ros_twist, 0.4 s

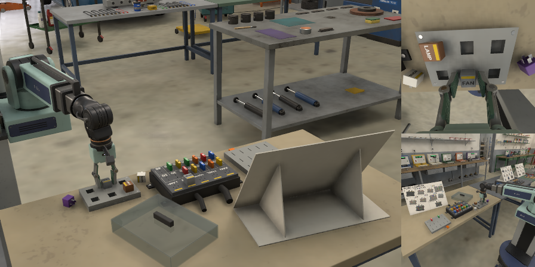R 150 -520 41, 0 0 -100, -100 2 0, 40. Base. Camera -210 -1816 812, 44 79 -42, 87 -49 -2

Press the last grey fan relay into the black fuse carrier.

twist: {linear: {x: 0.000, y: 0.000, z: 0.000}, angular: {x: 0.00, y: 0.00, z: 0.00}}
gripper: {position: 0.000}
cmd_vel: {linear: {x: 0.000, y: 0.000}, angular: {z: 0.000}}
